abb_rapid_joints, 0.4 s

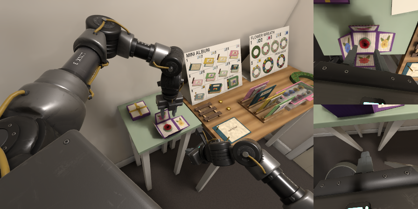R joints 51 3 -74 85 -57 -34 -113, 462 135 -7, 14 55 -83, 97 -25 0, 0. L joints 97 39 -113 103 -71 1 24, 513 295 94, 0 0 -100, 78 -62 0, 44. Torso joints 727. Base. Head 38 46. Camera 113 50 645, 55 43 -72, 62 -79 0
T_ROB_R: MoveAbsJ [51.1,3.4,-74.2,84.9,-56.6,-33.5,-112.5], vmax, fine, tool0;
T_ROB_R: g_MoveTo 0.0;
T_ROB_L: MoveAbsJ [96.5,38.6,-112.8,102.5,-70.7,0.8,24.4], vmax, fine, tool0;
T_ROB_L: g_MoveTo 44.4;
Set_torso [727.4];
Set_base [0.0,0.0,0.0];
Set_head [38.2,45.9];

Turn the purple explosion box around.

T_ROB_R: MoveAbsJ [51.2,3.4,-74.1,85.0,-56.8,-33.6,-112.3], vmax, fine, tool0;
T_ROB_L: MoveAbsJ [95.8,37.9,-111.4,108.4,-71.4,-0.9,76.2], vmax, fine, tool0;
Set_torso [726.0];
Set_base [0.1,0.0,0.0];
